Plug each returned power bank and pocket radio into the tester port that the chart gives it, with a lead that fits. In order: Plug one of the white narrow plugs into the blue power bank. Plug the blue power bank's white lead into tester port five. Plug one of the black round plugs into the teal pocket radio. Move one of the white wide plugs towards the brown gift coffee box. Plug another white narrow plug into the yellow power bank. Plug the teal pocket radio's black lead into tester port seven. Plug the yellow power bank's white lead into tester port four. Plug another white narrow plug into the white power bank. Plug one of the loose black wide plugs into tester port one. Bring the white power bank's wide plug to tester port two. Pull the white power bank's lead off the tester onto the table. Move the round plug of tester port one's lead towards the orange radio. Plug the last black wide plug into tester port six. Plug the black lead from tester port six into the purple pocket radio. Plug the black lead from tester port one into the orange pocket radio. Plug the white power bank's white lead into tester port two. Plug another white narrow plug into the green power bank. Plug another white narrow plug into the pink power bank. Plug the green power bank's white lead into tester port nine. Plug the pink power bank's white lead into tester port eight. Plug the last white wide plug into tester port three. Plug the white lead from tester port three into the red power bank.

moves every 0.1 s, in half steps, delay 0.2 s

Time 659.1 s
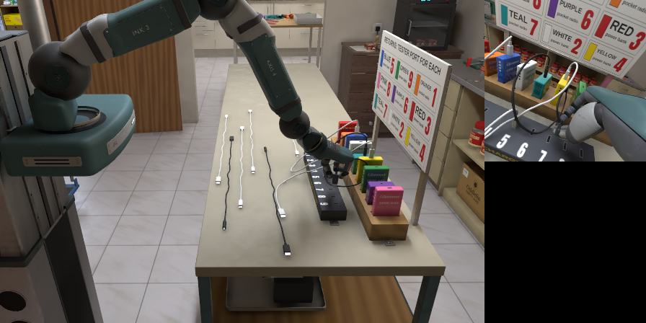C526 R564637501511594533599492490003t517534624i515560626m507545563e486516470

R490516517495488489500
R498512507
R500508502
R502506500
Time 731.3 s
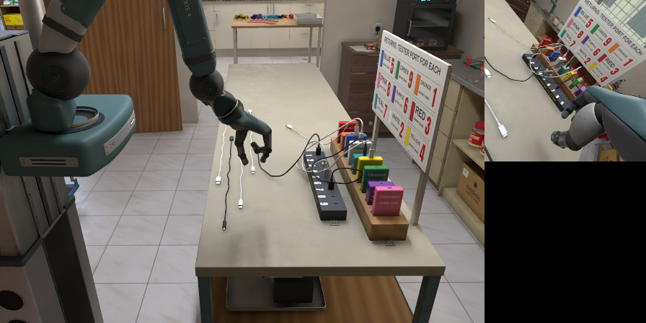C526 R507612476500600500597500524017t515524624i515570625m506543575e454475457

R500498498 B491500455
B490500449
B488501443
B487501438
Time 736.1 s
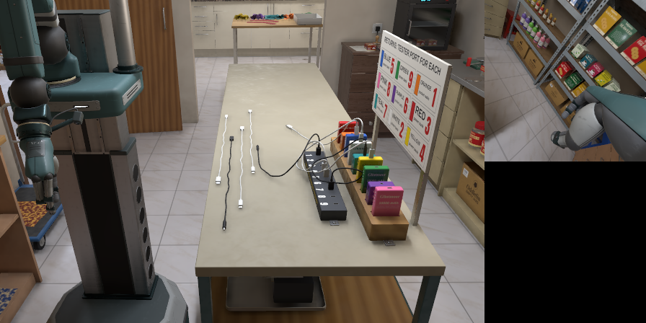C526 R401612436500600500528500404017t515524624i515570625m506543575e382475493

B436499500
B441499499
B446500498
B452500498
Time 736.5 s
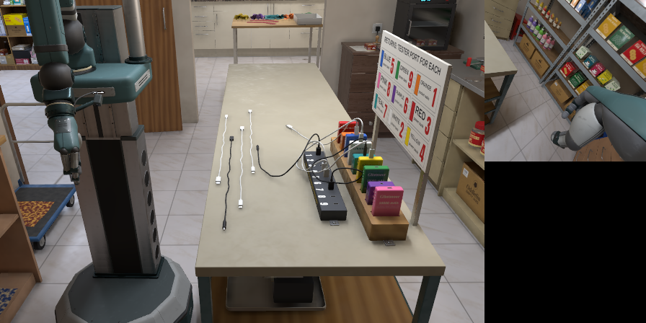C526 R402612465500600500528500404017t515524624i515570625m506543575e383475521

B459500500
B466500500
B474500500
B483500500
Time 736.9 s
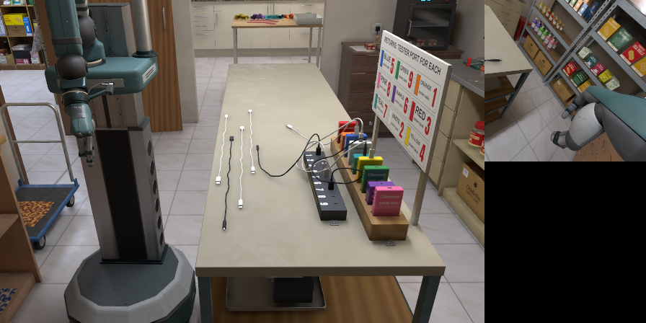C526 R402612485500600500528500404017t515524624i515570625m506543575e383475539

B491500500
B498500501
B502500506
B503500513
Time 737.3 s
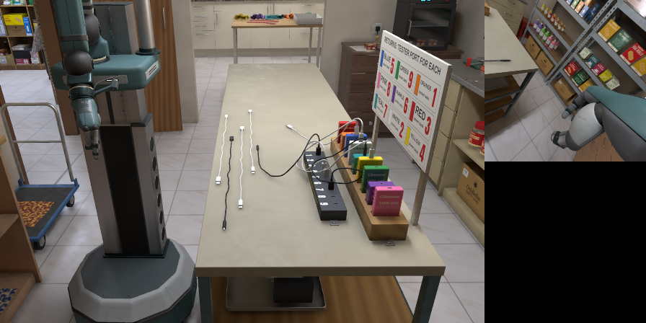C526 R403612491500600500528500404017t515524624i515570625m506543575e383475544

B504500521
B505500528
R502500500500498500500 B506500534
B508500540
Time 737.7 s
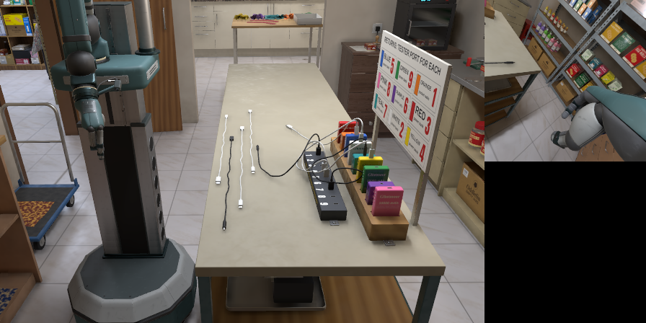C526 R408612491500600500532500405017t515524624i515570625m506543575e387475543

B509500546
R500500500 B510500552
B511500557
B512500562
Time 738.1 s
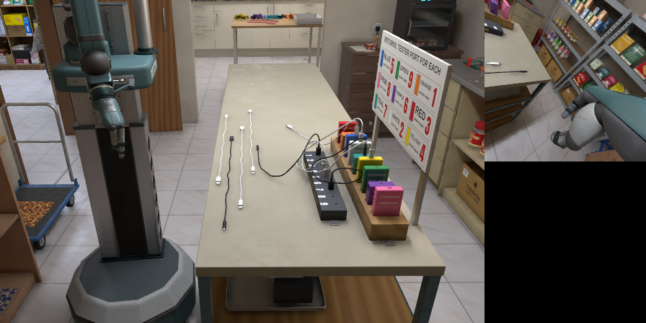C526 R422612493500600500544500410017t515524624i515570625m506543575e395475542

R500500500 B513500567
B513501572
B514501575
B515501578
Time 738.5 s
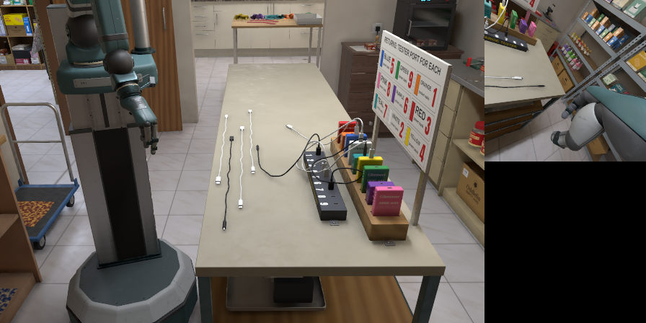C526 R442612500500600500561500420017t515524624i515570625m506543575e407475543

B515501580
R500500500 B515501583
B516501585
R500500502 B517501586
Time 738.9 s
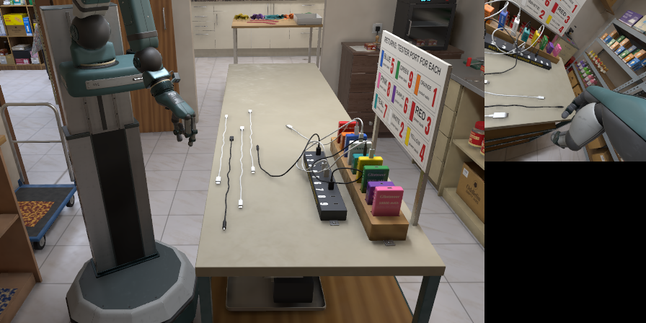C526 R464612513500600500578500437017t515524624i515570625m506543575e420475546

B517501586
B516501586
B516501586
B516501584
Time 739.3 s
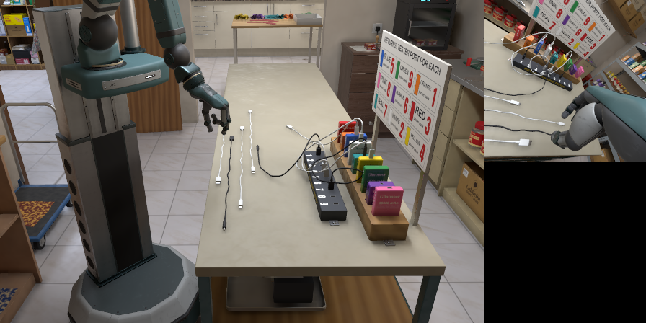C526 R485612533500600500591500459017t515524624i515570625m506543575e434475554

B516501582
B515501580
B514501578
B514501574
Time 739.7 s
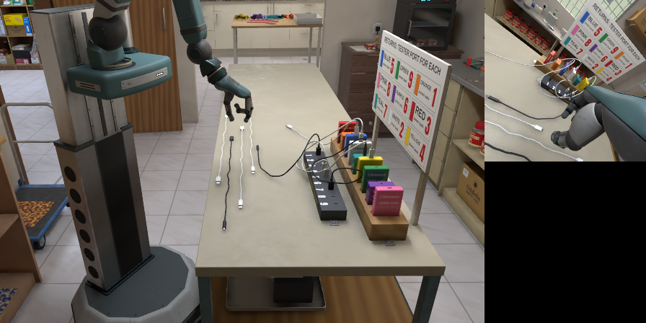C526 R499612557500600500598500482017t515524624i515570625m506543575e444475564

B514501569
B513501565
B511501560
R498498500500500500500 B510501555
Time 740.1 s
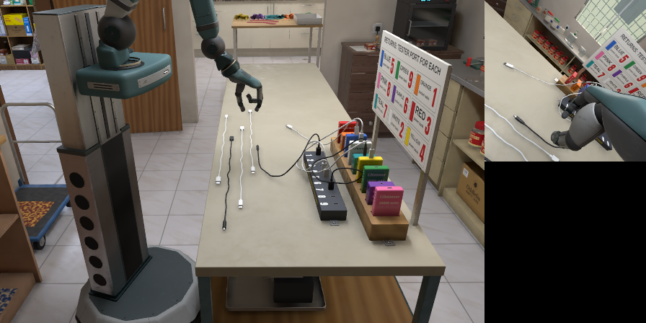C526 R507612580500600500600500504017t515524624i515570625m506543575e451475575

B509501549
B509501543
B507501536
R502500500 B506500530
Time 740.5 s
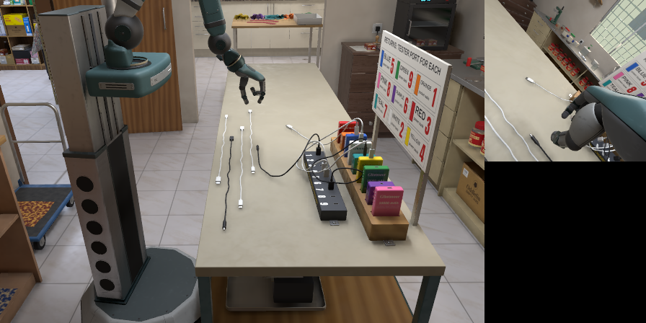C526 R508612597500600500598500520017t515524624i515570625m506543575e455475583

B505500524
R500500498 B504500518
B502500510
R500500498
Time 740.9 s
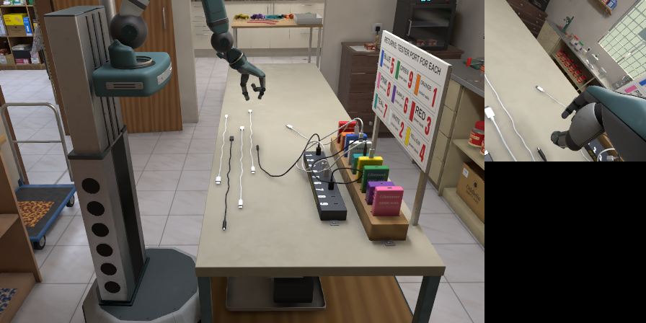C526 R509612607500600500596500528017t515524624i515570625m506543575e456475587

hold
hold
hold
R523514519500496500500
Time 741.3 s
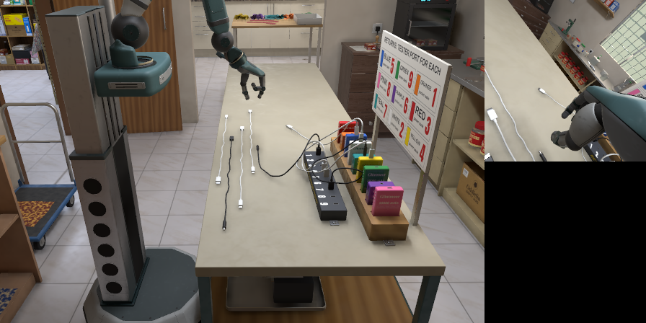C526 R509612608500600500596500529017t515524624i515570625m506543575e456475588

R549528539500494500500t501507499i501494499m500500499
R569538553500492500500t500502500i500497500m500500499
R577542559498490499500t501508498i501492498m500500499
R577544561500490498500t499498500i499502500m500500501
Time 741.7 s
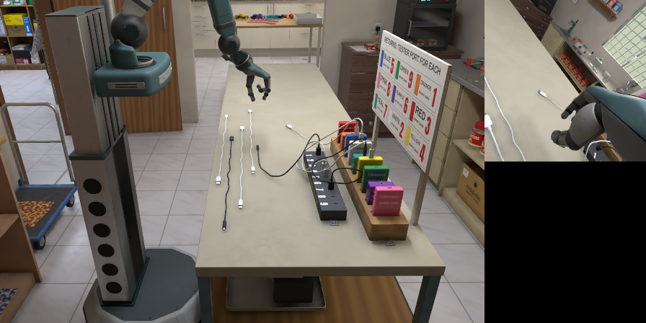C526 R518617615500600499594500533012t516528624i516566625m506543574e464481592

R575546562500492498500t500505499i500495499m500500499
R575550562500492498500t499497501i499503501m500500501
R572554558500492498500t500503500i500497500m500500499
R564556550500494498500t500496501i500504501m500500501
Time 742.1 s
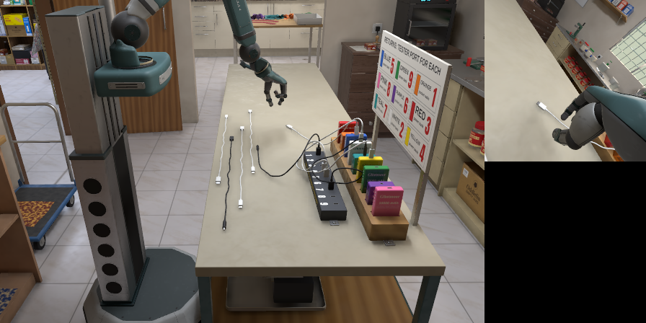C526 R535627628500600498592501539008t516530623i516564624m506543573e475495599

R552558543500496498500
R539552533500496498500
R528540522
R515522511
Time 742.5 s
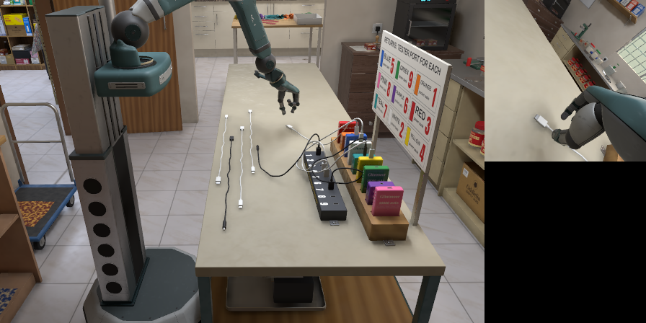C526 R546639637500600497590501543013t515527624i516567625m507543574e483509605

hold
hold
hold
hold
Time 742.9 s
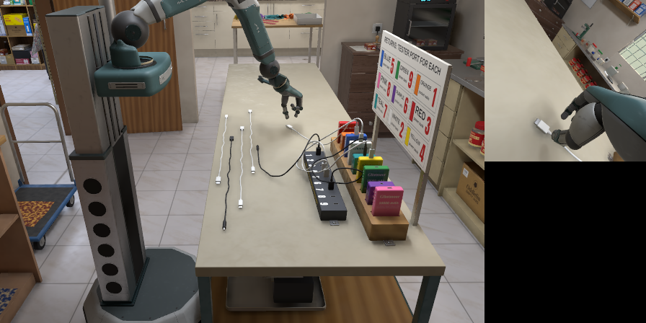C526 R548642638501600498590500543014t515526624i516567625m507543574e484513606

hold
R500498502500500500500
hold
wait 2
R499524502500498500500
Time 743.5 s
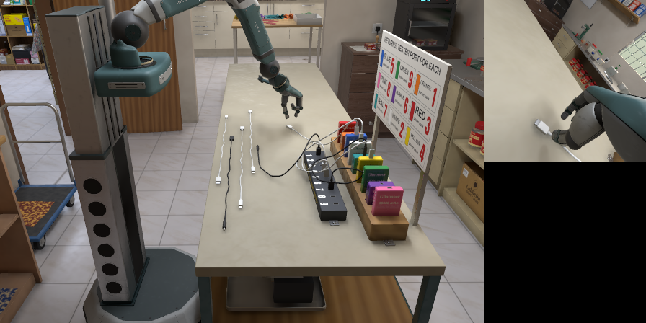C526 R548642639501600498590500544014t515526624i516567625m507543574e484513606

R498546507
R498554507498496499500
R497546505
R497532503
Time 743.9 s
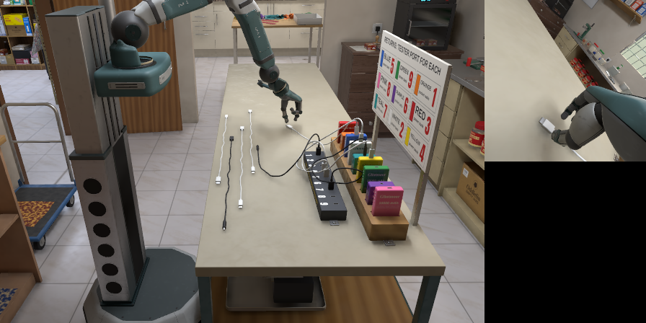C526 R548650640501600497589500545014t515526624i516567625m507543574e486519608

R499520502
R499510502500500500500
hold
hold
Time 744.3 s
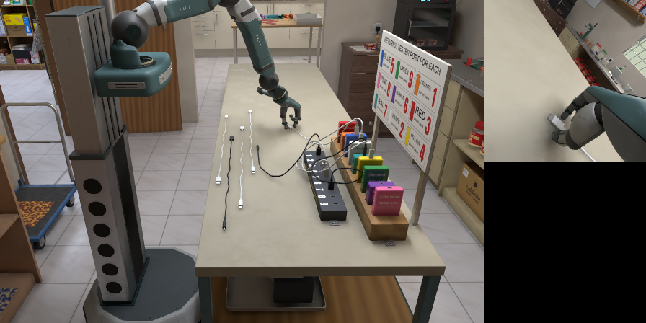C526 R548654640501600497589500546014t515526624i516567625m507543574e487523608

Rt500505500i500496500
R498504500
Rt500505500i500496500
Rt500504500i500495500
Rt500504500i500495500
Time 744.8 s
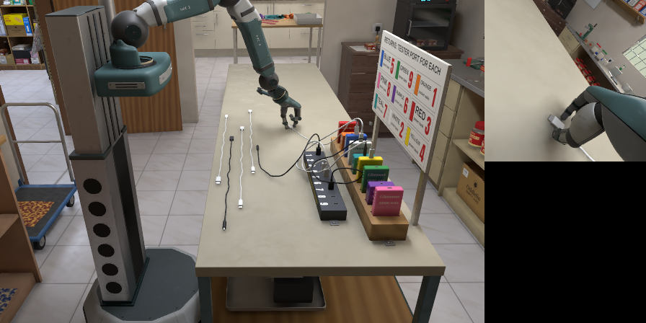C526 R548654640502600497589500546009t515530624i515565625m507543574e487523609

Rt500504500i501494500
Rt500504500i501493500
R497506497t500501499i501496499
Rt500505498i501493497m500500498
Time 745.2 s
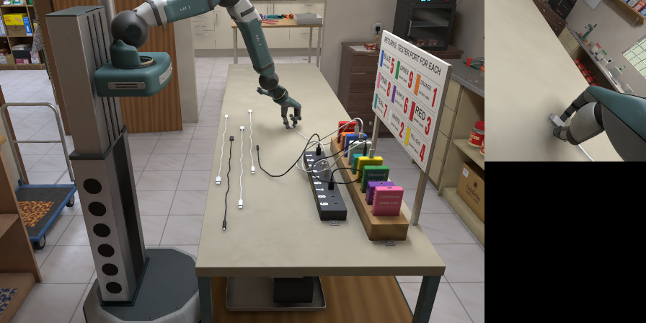C526 R548654641502600497589499546004t515533625i515562627m507543574e487523609

Rm500500497
Rt500507498i501493498m500500497
Rm500500497
Rt501506499m500500497
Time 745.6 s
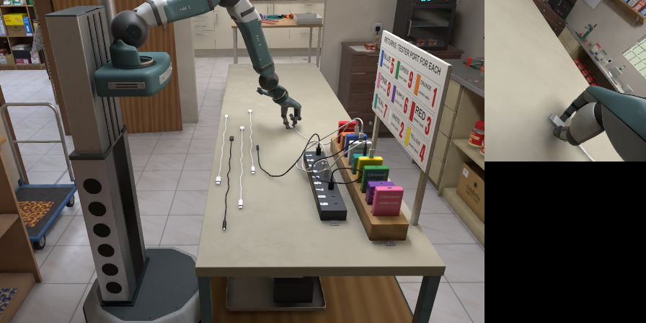C526 R548654641502600497589500546003t515534624i516561625m507544572e487523609

Rm500500497
R497504497500502502500
R499504496509516504500m500500497
R500504494520530507500
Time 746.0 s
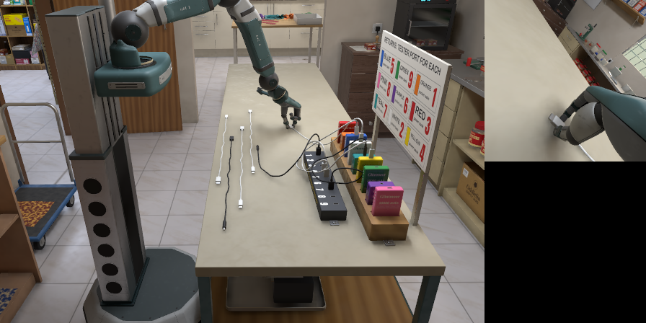C526 R548654640502600498589500545003t515534624i516561626m507544569e487523609

R500504492525538510500
R500504492527540510500
R500504492529540507500
R498506492530538503500
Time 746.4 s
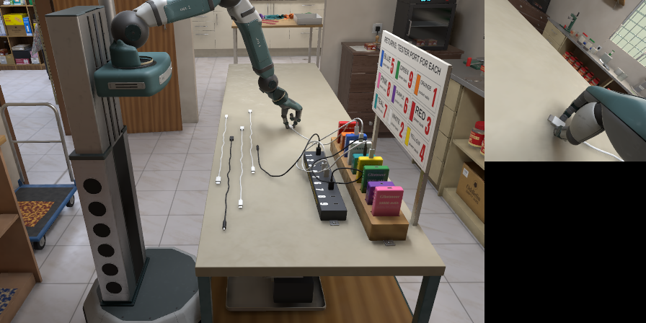C526 R548654640497599515598499522003t515534624i516560626m507544566e488523607

R497506495532538502500
R499508494533536500500
R498508492534536498500
R498508492536534495500
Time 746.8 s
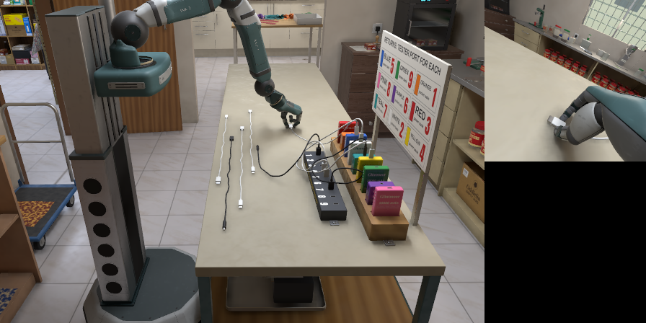C526 R548654640503593537600499494003t515534624i516561626m507544566e488525606

R499510494537532493500
R499510494539528490500
R499512494540526488500
R500512494540524486500
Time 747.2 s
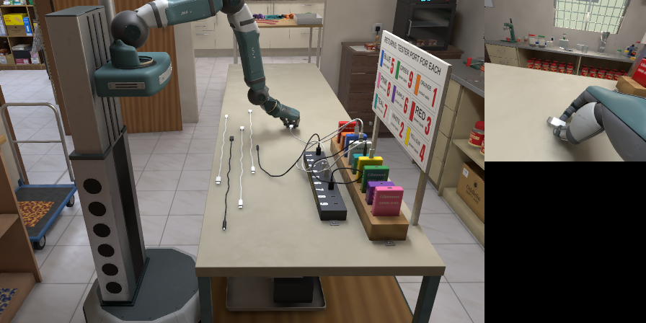C526 R548655639518579559596499471003t516534624i516560626m507544566e490530606

R502514493541522484500
R502514493541518482500
R503516495543516481500
R505516495541512482500
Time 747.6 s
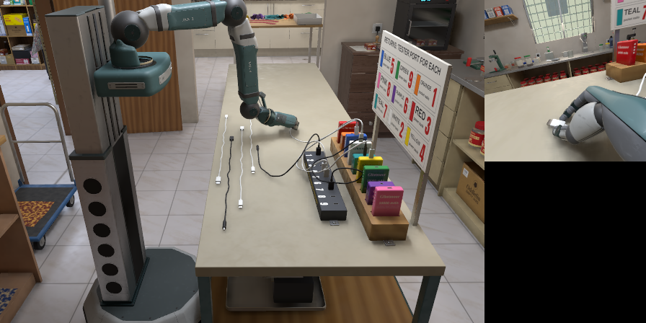C526 R549655639537555575590499456003t517533625i516560625m507544566e492542606

R503512495526508487500
R501508498i500496499
Ri500495499
hold
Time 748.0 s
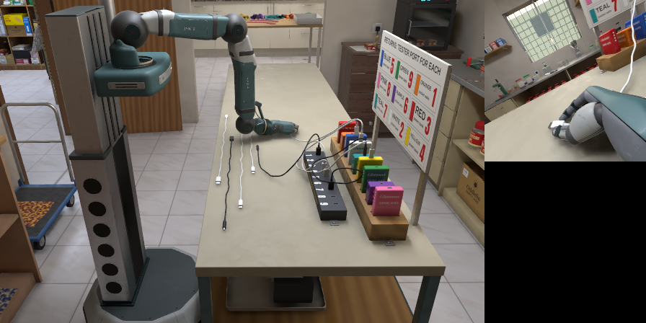C526 R550656639546536581587500451004t517532625i516559625m507544566e492552606

Rt499509498i501493498
Rt499514496i501488496
Rt500518494i502485494m500501499
Ri503484494m500501498
R500500498497500503500t500518494m500501498
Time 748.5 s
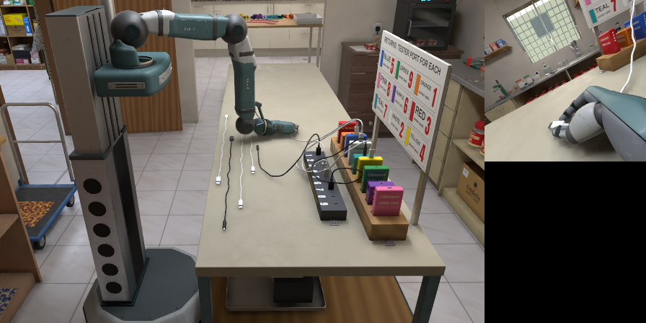C526 R550656639546536581587500451003t517533625i516558625m507544566e492553606

R500468498484496510500m500501498
R497430495471494516500
R479408483470492512500
R460404471473492507500
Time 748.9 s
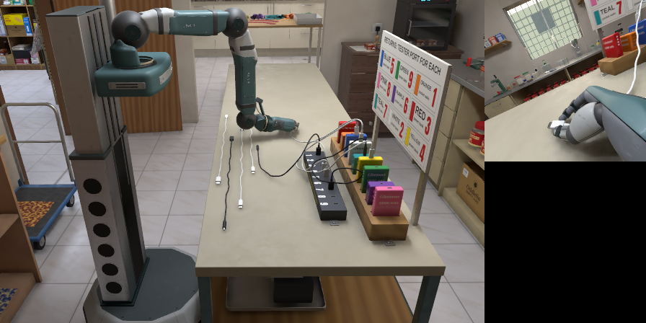C526 R550649638541547578588500453003t515533625i517558625m507545563e492540605

R450406463478494503500
R446406458480494501500
R446406458479494499500
R446408456482496500500
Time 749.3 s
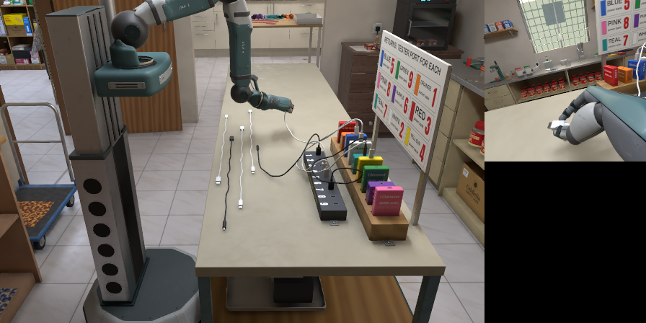C526 R540630630537562570590494458003t515533625i517558625m507545563e486514601

R444408456482496500500
R446408456482496500500
R450412449480498501500
R457420436480500501500
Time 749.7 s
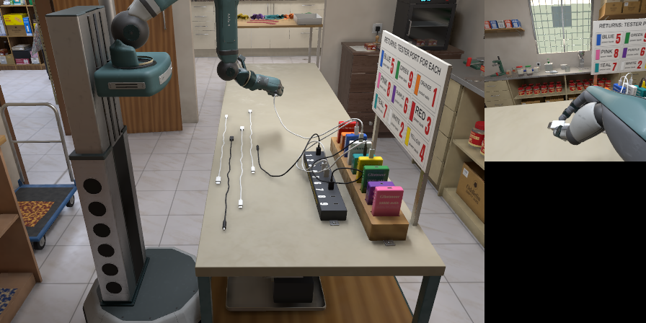C526 R528610620535571561592488461003t515533625i517558625m507545563e474491593

R481434422478504503500
R504448408478510503500
R516466397479512505500
R516480389479514505500
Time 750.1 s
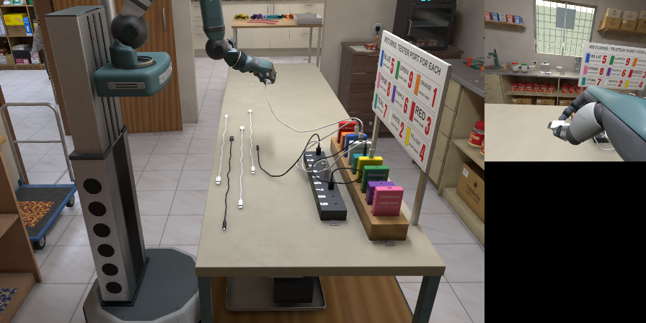C526 R524596603535580548590484461003t515533625i517558625m507545563e457475582

R508486385481516507500
R502488382483518506500
R493490382481516507500
R492494385480514509500
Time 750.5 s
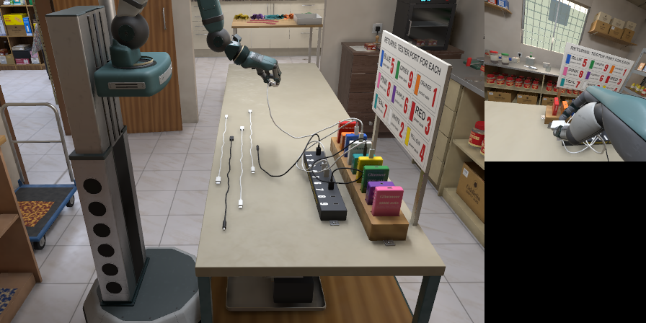C526 R525593580536587533586482453003t515533625i517558625m507545563e450471573

R512504392478508512500
R542516405477500514500
R574530432477490514500
R595538460477482514500
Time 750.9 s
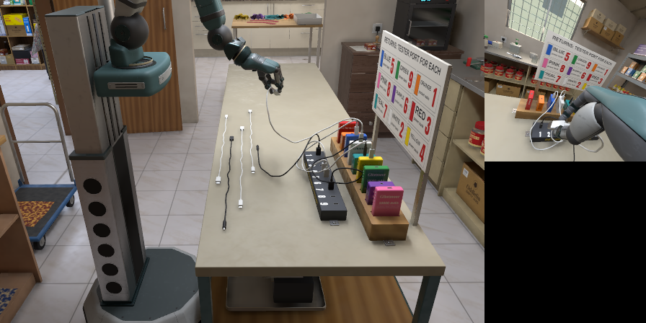C526 R528594558530594518586482452003t515533625i517558625m507545563e450471567

R604544478479478514500
R602546489481478513500
R595552493482478511500
R585556493482478511500
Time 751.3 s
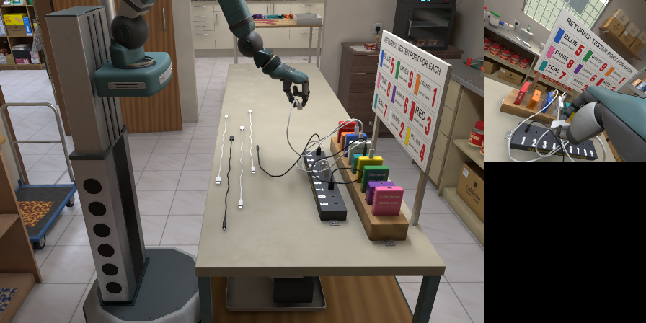C526 R549603552518598507593485468003t515533625i517558625m507545563e466481564

R568562491484480510500
R549566490485482508500
R530568488487484507500
R517566487487486507500
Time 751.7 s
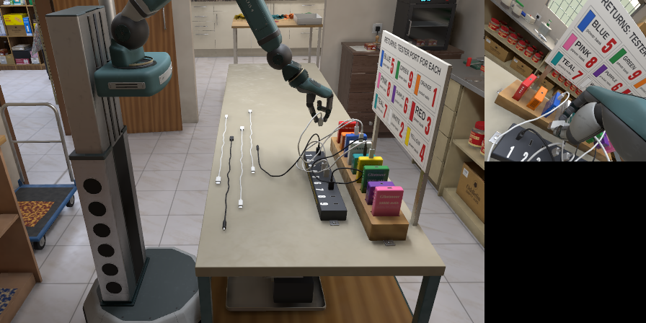C526 R563616550509600497598490484003t515533625i517558625m507545563e479495562

R507564486489488505500
R503562487491490504500
R501560489491490506500
R501552489493492506500
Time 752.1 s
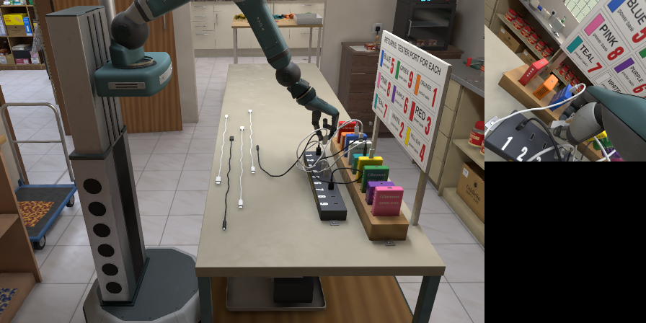C526 R566630547505599489600494493003t515533625i517558625m507545563e486506560

R500530494496496501500
R500510498498498500500
hold
hold
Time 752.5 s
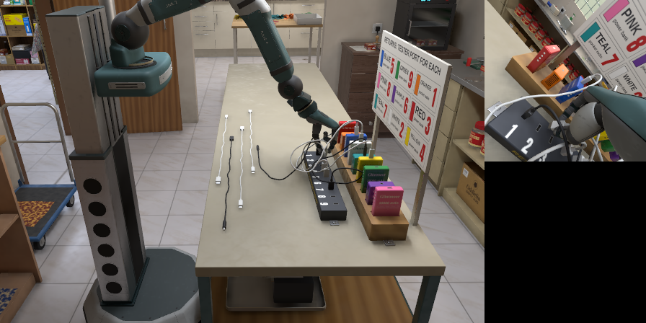C526 R566638545503599486600497498003t515533625i517558625m507545563e489512559

hold
hold
hold
hold
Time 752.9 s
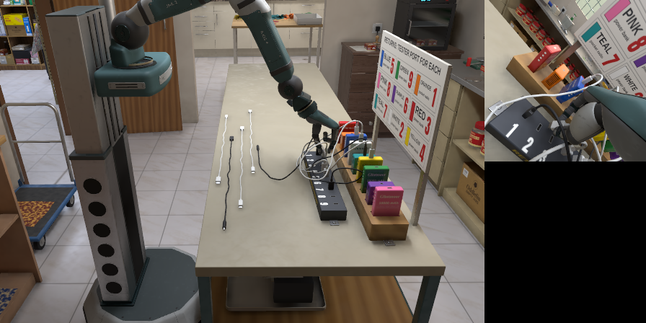C526 R566638545503599486600497498003t515533625i517558625m507545563e489512559

hold
hold
R490510509504506491500
R480518517509512485500t502519494i502483494
R484518512508510490500
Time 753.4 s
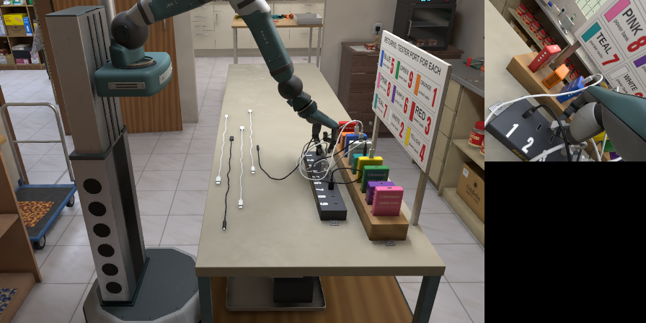C526 R566638545503599486600496497003t515533625i517558625m507545563e489512559

R497514503i501483493
R501510498i501482493
R501506498
hold
